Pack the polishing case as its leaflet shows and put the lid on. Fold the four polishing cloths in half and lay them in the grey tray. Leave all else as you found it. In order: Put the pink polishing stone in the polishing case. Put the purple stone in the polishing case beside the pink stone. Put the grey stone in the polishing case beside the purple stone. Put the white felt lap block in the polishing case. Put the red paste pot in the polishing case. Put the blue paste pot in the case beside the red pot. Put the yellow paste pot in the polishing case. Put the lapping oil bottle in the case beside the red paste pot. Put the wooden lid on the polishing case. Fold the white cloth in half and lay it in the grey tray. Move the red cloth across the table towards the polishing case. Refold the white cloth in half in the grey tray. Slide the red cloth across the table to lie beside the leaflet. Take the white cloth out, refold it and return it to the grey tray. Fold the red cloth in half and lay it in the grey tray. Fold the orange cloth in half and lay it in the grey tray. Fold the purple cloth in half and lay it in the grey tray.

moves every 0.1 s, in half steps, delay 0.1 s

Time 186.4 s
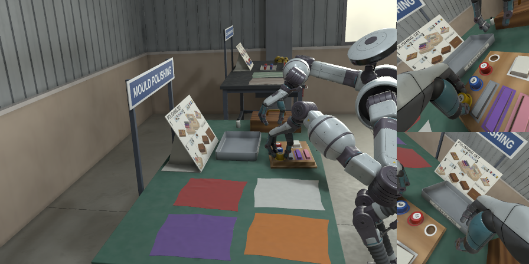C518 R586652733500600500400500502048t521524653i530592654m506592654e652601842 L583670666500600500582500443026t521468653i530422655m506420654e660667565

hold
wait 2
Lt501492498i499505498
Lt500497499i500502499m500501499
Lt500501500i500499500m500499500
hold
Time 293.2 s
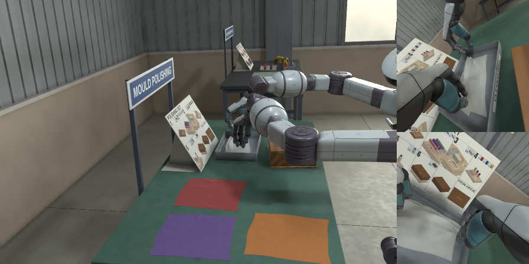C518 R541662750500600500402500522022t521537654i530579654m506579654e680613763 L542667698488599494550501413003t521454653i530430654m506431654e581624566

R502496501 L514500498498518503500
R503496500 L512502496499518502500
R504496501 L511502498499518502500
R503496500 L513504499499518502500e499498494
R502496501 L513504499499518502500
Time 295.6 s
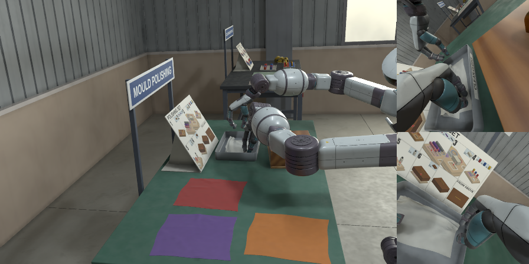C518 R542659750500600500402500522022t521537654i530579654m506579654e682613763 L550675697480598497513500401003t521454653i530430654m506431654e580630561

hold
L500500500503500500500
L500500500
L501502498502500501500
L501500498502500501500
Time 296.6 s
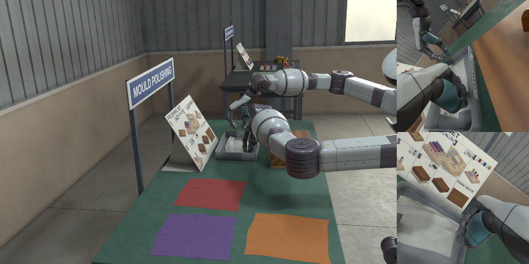C518 R542659750500600500402500522022t521537654i530579654m506579654e682613763 L550675697479598501513504401003t521454653i530430654m506431654e580632559

L500502500502500501500
L500500500503500502500
hold
L501500498503500500500
hold
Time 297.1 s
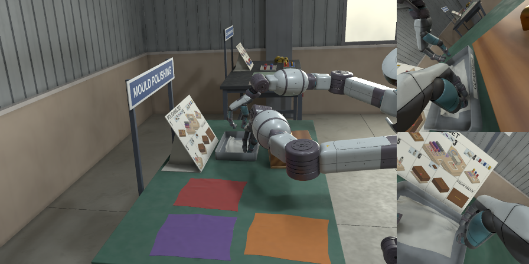C518 R542659750500600500402500522022t521537654i530579654m506579654e682613763 L550676697478598503513506401003t521454653i530430654m506431654e580633558

L501502498503500500500
hold
L498504499
L498504499502500501500
L500506500
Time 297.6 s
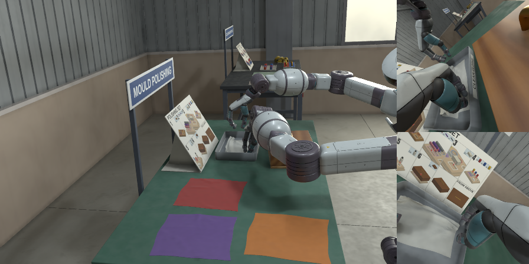C518 R542659750500600500402500522022t521537654i530579654m506579654e682613763 L550676697479598505513507401003t521454653i530430654m506431654e580634557

L501506498
L500506500e499496502
L500508500
L500506500
L500508500t501500500
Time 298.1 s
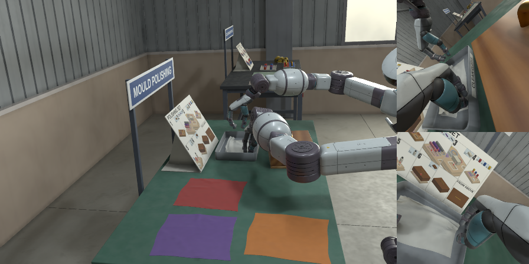C518 R542659750500600500402500522022t521537654i530579654m506579654e682613763 L550677697478597505513508401003t521454653i530430654m506431654e580634556

L499500502
hold
hold
hold
hold
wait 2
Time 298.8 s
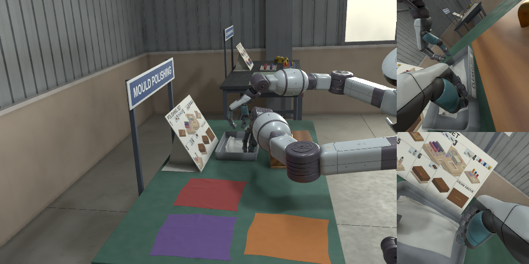C518 R542659750500600500402500522022t521537654i530579654m506579654e682613763 L550677697478597505513508401003t521453653i530430654m506431654e580634556

hold
Lt500501501
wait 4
L498502499
L496502499
L493502500t500502500
L493502500
L494502501
L494502501
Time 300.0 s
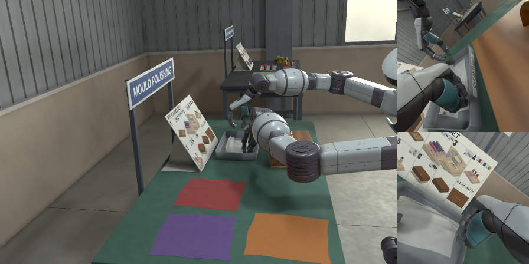C518 R542659750500600500402500522022t521537654i530579654m506579654e682613763 L549677697478597505513508401003t522454653i530430654m506431654e580634556

L492502501
L492502501
L492502501
L493502500
L493502500
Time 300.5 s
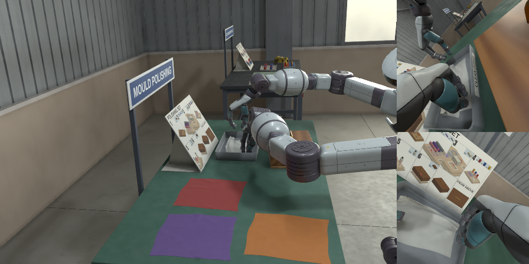C518 R542659750500600500402500522022t521537654i530579654m506579654e682613763 L548677697478598505513508401004t522454653i530430654m506431654e580634557

L493502500
L494502501t499500500
hold
L497502500
hold
hold
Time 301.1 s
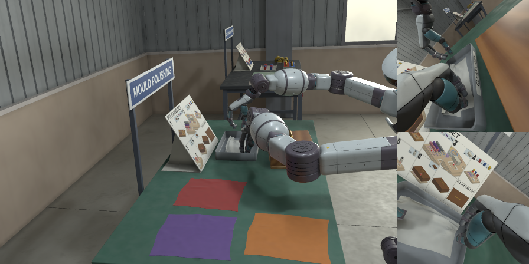C518 R542659750500600500402500522022t521537654i530579654m506579654e682613763 L546677697478598505513508401003t521454653i530430654m506431654e580634557

hold
L500500500
L500500500498500499500
L502498501496500499500
L502496501496500499500t501500500
L503496500496500499500
L504496498496500499500
L503496500493502500500
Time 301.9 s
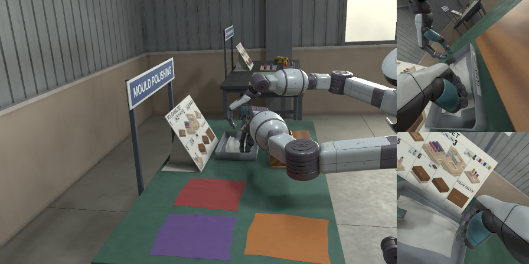C518 R542659750500600500402500522022t521537654i530579654m506579654e682613763 L547677697479598502513505401003t521454653i530430654m506431654e580633558

L503496500
L503496500494500498500
L503496500494500498500
L503494500493500500500
L503496500493500500500
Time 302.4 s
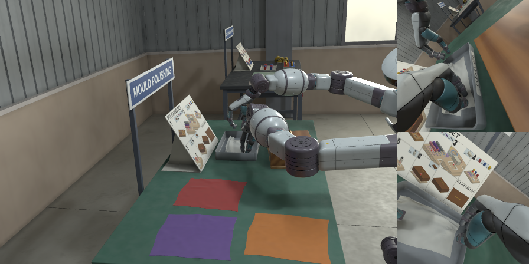C518 R542659750500600500402500522022t521537654i530579654m506579654e682613763 L548676696480598498513500401003t522454653i530430654m506431654e580631561

L503498500
L503500500496500499500
L504500498494500498500
L504498498493500500500
L503498500493500500500
